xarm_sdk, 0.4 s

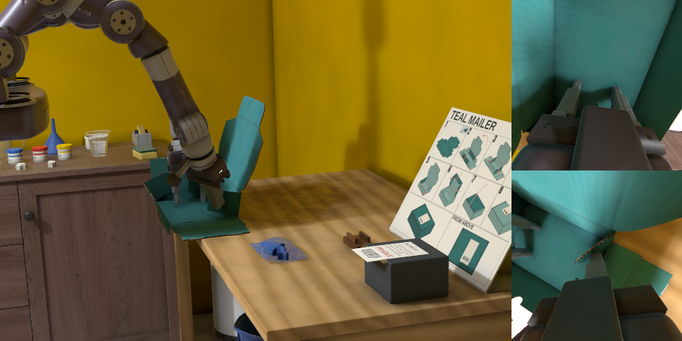R 526 -110 824, 31 35 -89, 60 -79 -11, 0. L 490 62 797, 0 -16 -99, -100 -1 0, 57. Base. Camera 133 -2035 1322, 24 95 -21, 97 -25 -4
right.set_servo_cartesian([526.1, -110.4, 824.5, -173.1, -26.9, 33.8])
right.set_gripper_position(0)
left.set_servo_cartesian([490.3, 61.9, 796.7, -179.9, -9.3, -89.2])
left.set_gripper_position(516)
base.move(0.0, 0.0, 0.0)

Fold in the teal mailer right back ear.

right.set_servo_cartesian([555.1, -65.9, 812.1, -172.9, -26.8, 33.9])
right.set_gripper_position(4)
left.set_servo_cartesian([490.2, 62.9, 786.8, -179.6, -9.5, -89.0])
left.set_gripper_position(515)
